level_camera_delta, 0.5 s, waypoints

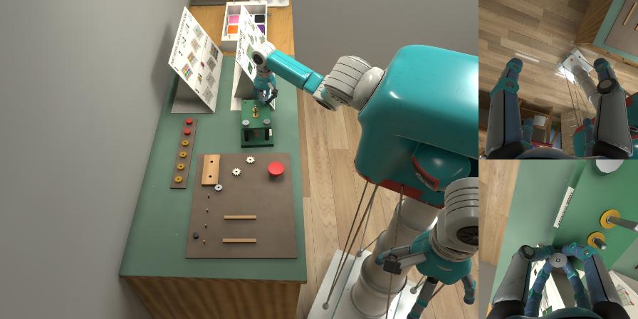R 42 1047 1170, 1 100 1, -93 1 38, 21, tips 0 -17 123, 17 0 123, 0 17 123, -17 0 123. L 276 658 264, 0 100 0, -88 0 48, 126, tips 0 73 123, 73 0 123, 0 -73 123, -73 0 123. Base. Camera 1165, -4 77 64, 100 6 0

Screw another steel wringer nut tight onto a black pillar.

R498498500501619501485t500517491i477500487m500476486r525500485 L500500500 B500500500
